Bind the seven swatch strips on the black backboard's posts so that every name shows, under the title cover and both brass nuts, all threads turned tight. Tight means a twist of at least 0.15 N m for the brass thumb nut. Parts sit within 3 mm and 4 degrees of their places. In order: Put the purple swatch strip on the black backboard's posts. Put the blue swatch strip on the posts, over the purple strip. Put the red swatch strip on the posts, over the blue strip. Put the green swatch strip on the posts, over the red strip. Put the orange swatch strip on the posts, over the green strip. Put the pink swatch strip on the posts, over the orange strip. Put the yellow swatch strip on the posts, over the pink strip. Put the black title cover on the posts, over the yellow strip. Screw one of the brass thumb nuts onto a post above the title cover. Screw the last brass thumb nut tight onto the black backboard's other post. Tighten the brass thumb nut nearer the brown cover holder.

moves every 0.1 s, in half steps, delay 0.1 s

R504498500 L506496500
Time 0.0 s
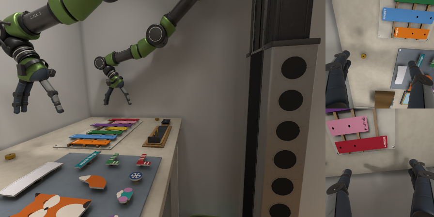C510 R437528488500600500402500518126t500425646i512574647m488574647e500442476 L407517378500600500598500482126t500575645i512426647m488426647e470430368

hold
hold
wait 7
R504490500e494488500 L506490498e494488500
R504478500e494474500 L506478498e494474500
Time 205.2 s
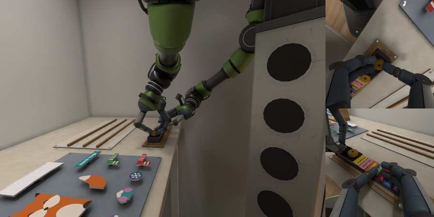C510 R504544425415542468459483589007t500487646i512511647m488512647e595462418 L496545389505600501408505462013t500514627i512485631m488483632e510456317

L500504506501588499500
L500504506501590499500
L500504506501590499500
L500504506503590497500t500495500i500513490
L503504506503588497500
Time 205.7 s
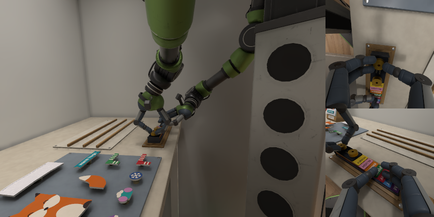C510 R504544425415542468459483589007t500487646i512511647m488512647e595462418 L495545390505600498402505521013t500514627i512485631m488483632e509453309

L503504506501588499500
L503504506501588499500
L503504506501576499500
L503504506503562497500
Rm500496499 L504504504503544497500
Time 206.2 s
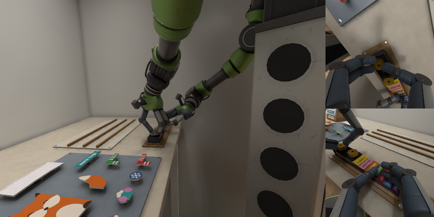C510 R504544425415542468459483589007t500487646i512511647m488511647e595462418 L495545390503600495429506571013t500514627i512485631m488483632e514450304

L503504503501532499500
L503504503501522499500
L503504503501516499500
Rm500495498 L503504503500512497500
hold
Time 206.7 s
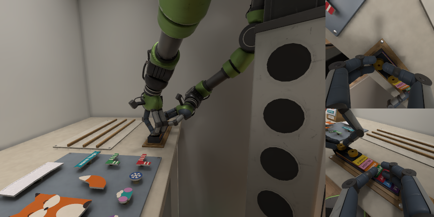C510 R504544425415542468459483589007t500487646i512511647m488511647e595462418 L495545390502600496445505583013t500514627i512485631m488483632e519449302

hold
hold
Li500514489m500514490
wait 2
Rm500495499 L500500500500500500500
hold
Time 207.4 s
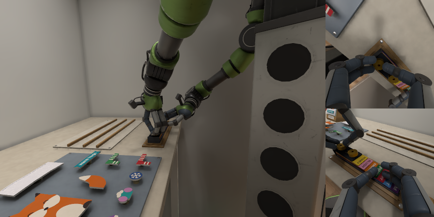C510 R504545425415542468459483589007t500487646i512511647m488511646e595462418 L495545390503600496446505584013t500514627i512485631m488483632e520449303

hold
Lt500490494i500510494m500512493
L500500500500500500500
hold
hold
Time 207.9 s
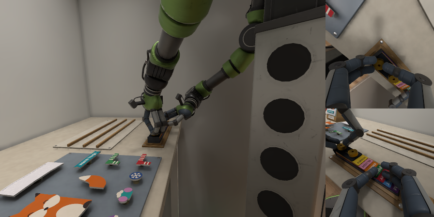C510 R504544425415542468459483589007t500487646i512511647m488511647e595462418 L495544390502600496446505584013t500514627i512486630m488483631e520449302

hold
Rm500496499 L500500500
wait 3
Lt500491495i500507497m500509495
L501502501t500497498i500503499m500504498
L504504504500502497500t500501500i500499500m500499500
Lt500502500i500498500m500498500
Lt500504500i500496500m500496500
L503504503t500504501
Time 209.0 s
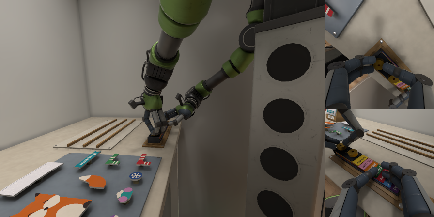C510 R504544425415542468459483589007t500487646i512511647m488511646e595462418 L495545390503600496447505585015t500515627i512484630m488482631e520449302

Lm500498500
Lt500502501
L500500500
hold
L500500500500496500500t500499500
L501500499499474499500
Rm500497499 L501500499499446499500
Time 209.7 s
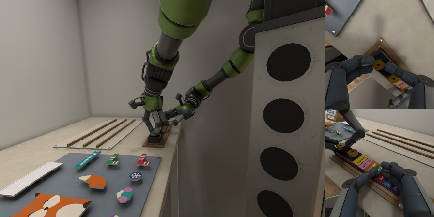C510 R504544425415542468459483589006t500487646i512511647m488511646e595462418 L496545390503600496446505584021t500518628i512482630m488479631e520449303

L499500499500422500500
L497500500499400501500
L497498500500384503500t500502502i500503501m500505499
L497498500500372503500i500504501m500506499
Rm500497500 L499498499500372503500
